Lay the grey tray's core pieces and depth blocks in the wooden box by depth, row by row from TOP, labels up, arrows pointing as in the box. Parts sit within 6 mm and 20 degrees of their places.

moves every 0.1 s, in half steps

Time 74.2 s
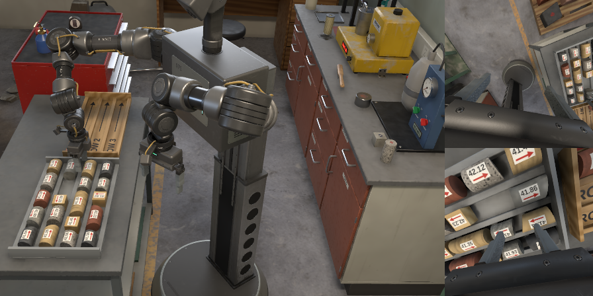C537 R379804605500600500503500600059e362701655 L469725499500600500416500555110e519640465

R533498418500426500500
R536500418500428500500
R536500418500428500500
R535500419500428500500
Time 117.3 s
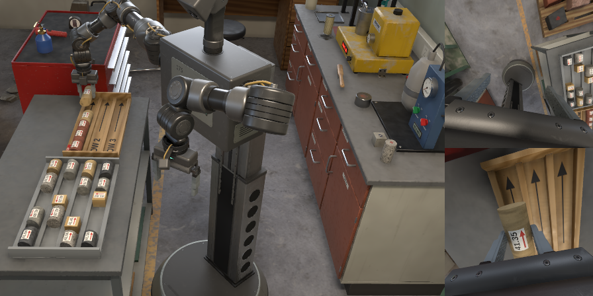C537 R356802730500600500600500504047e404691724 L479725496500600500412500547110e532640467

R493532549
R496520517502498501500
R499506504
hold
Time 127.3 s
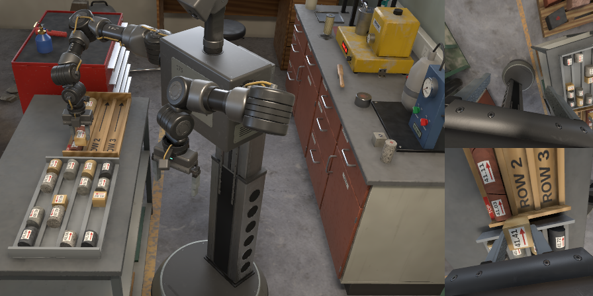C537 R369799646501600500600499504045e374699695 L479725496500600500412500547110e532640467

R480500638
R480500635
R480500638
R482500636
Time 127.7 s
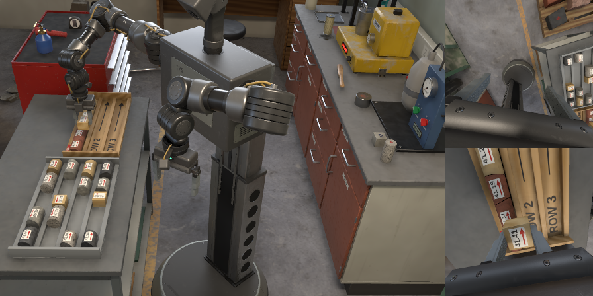C537 R366799670501600500600499504045e390695714 L479725496500600500412500547110e532640467

R482500639e570484557
R482498636e561488546
R482498636e553492537
R480500638
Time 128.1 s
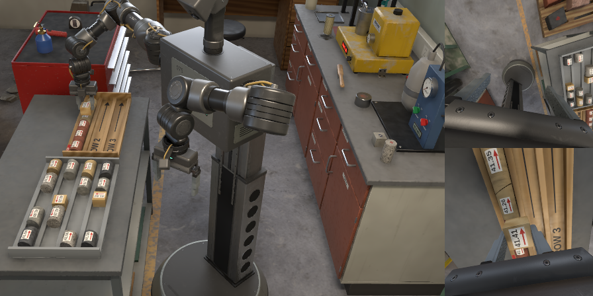C537 R361799702501600500600499504045e403692723 L479725496500600500412500547110e532640467

R482502639
R482500636
R482500636
R480500635
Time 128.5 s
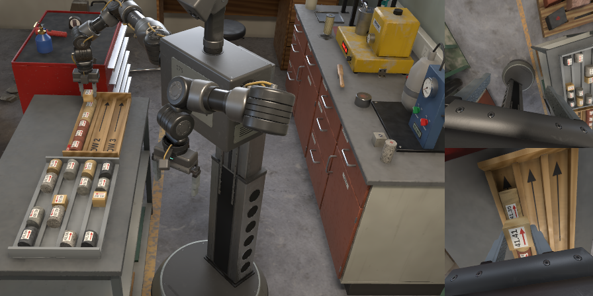C537 R358799730501600500600499504045e406690725 L479725496500600500412500547110e532640467

R481506631
R483512619
R485522589
R489524556
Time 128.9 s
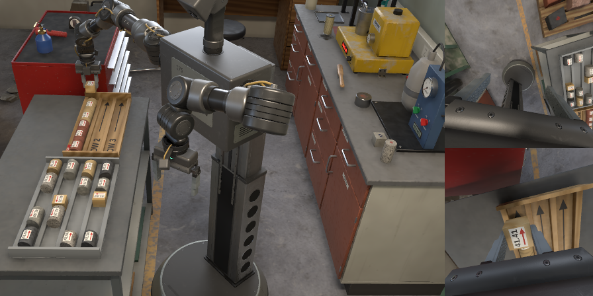C537 R355802752501600500600499504045e398694720 L479725496500600500412500547110e532640467

R495518525
hold
R503500500
hold
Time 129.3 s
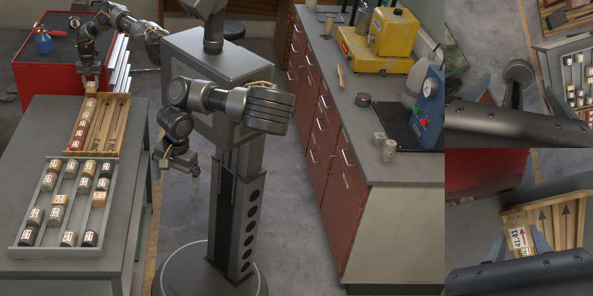C537 R354804754500600500600500504045e396696718 L479725496500600500412500547110e532640467

hold
R498512499
R498522499
R497528500
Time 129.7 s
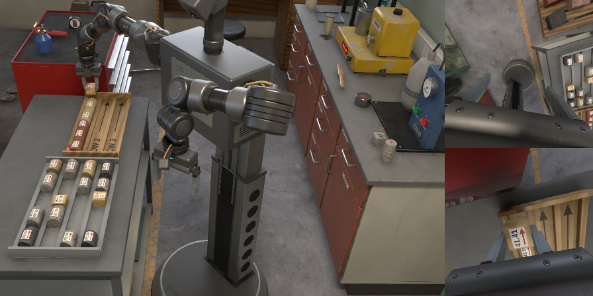C537 R354806753500600500600500504045e395697717 L479725496500600500412500547110e532640467

R499530502
R502534501
R503536500499500502500
R501532498
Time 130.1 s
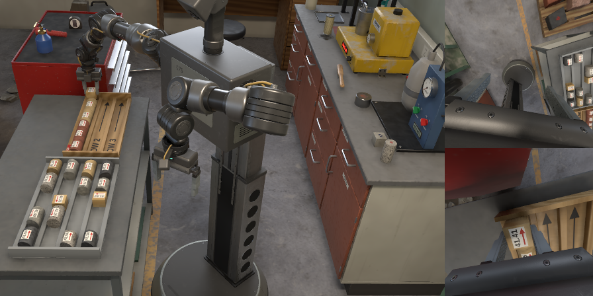C537 R354813754501600500600499504045e388702711 L479725496500600500412500547110e532640467

R503530497
R500526497
R501524498
R501520498
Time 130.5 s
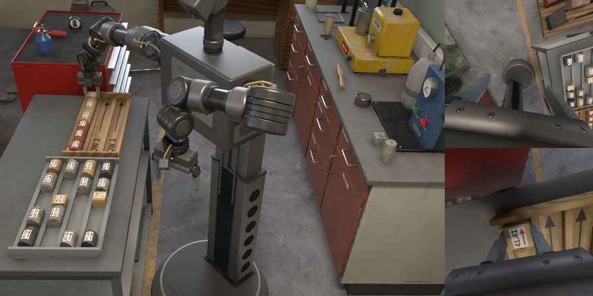C537 R354819753500600500600500504045e388711709 L479725496500600500412500547110e532640467

R501516498
R500512500
R502510501
hold
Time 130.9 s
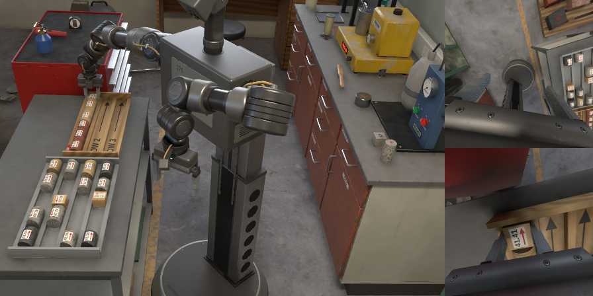C537 R354821753500600500600500504045e390715709 L479725496500600500412500547110e532640467

hold
hold
R499500502
hold
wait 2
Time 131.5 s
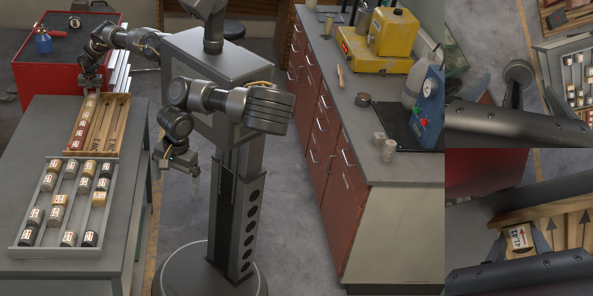C537 R354821753500600500600500504045e390715709 L479725496500600500412500547110e532640467

hold
hold
hold
hold
R500500500500500500513
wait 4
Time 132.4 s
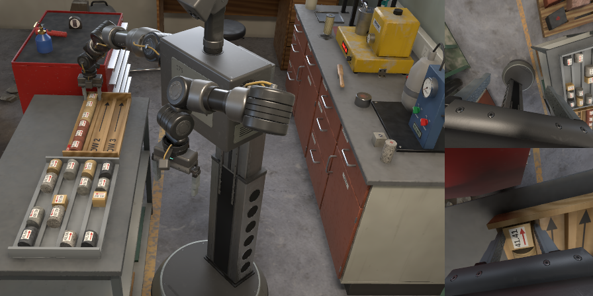C537 R354821753500600500600500504058e390715709 L479725496500600500412500547110e532640467

hold
R498482499
R498464499
R499448502
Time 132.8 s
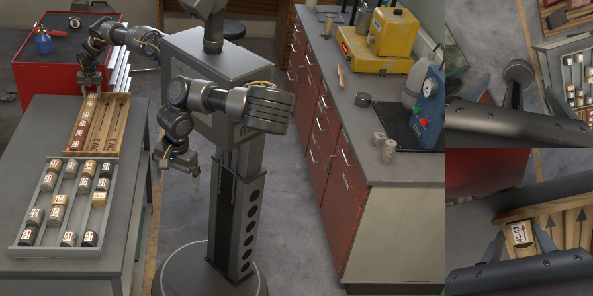C537 R354817753500600500600500504058e388710709 L479725496500600500412500547110e532640467

R504444501
R506446484e530418539 Le499500502
R504458449
R495462420
